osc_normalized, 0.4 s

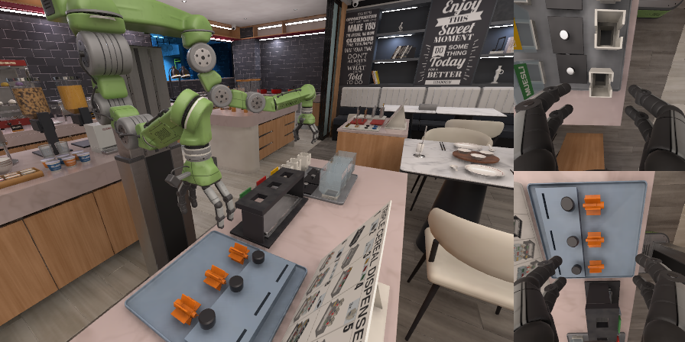R 480 -257 235, 0 0 -100, -100 0 0, 107, tips 19 -62 146, 18 61 147, -18 61 147, -18 -62 147. L 410 623 198, 0 -1 -100, -100 0 0, 84, tips 18 50 147, 18 -50 147, -18 -50 147, -18 50 147. Base. Camera 863 -608 559, -50 77 -39, 85 53 -3

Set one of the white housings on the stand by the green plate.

[0.000, 0.000, 0.000, 0.000, 0.000, 0.000, -0.69, 0.000, 0.000, 0.000, 0.000, 0.000, 0.000, 0.000, 0.000, 0.000, 0.000, 0.000, 0.000, -0.017, 0.029, -0.284, 0.000, 0.000, 0.000, -0.33, 0.000, 0.000, 0.000, 0.000, 0.000, 0.000, 0.000, 0.000, 0.000, 0.000, 0.000, 0.000, 0.000, 0.000, 0.000]
